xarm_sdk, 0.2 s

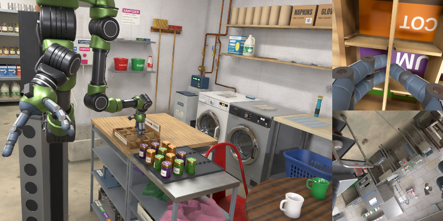R 287 -676 1304, 43 -70 -57, 88 19 43, 126, tips 0 -75 146, 12 74 147, -12 74 147. L 230 505 915, 8 -8 -99, -64 76 -11, 0, tips 0 9 144, 12 -7 146, -12 -7 146. Base. Camera 651 -1230 1549, -14 96 -25, 98 17 8
right.set_servo_cartesian([287.0, -676.0, 1304.0, 143.2, 44.5, 74.5])
right.set_gripper_position(850)
right.move_thumb(0.0, -74.9, 145.6)
right.move_index(11.5, 73.6, 146.7)
right.move_middle(-11.5, 73.6, 146.7)
left.set_servo_cartesian([230.5, 505.3, 914.9, -173.6, 0.4, -139.5])
left.set_gripper_position(0)
left.move_thumb(0.0, 8.6, 144.1)
left.move_index(11.5, -6.5, 146.1)
left.move_middle(-11.5, -6.6, 145.8)
base.move(0.0, 0.0, 0.0)

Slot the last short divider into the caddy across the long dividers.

right.set_servo_cartesian([287.1, -675.9, 1304.0, 143.2, 44.4, 74.5])
left.set_servo_cartesian([230.3, 504.9, 901.7, -173.6, 0.4, -139.5])
left.set_gripper_position(1)
left.move_thumb(0.0, -9.4, 134.1)
left.move_index(11.5, 9.3, 138.2)
left.move_middle(-11.5, 9.4, 137.8)
base.move(0.0, -0.1, 0.0)
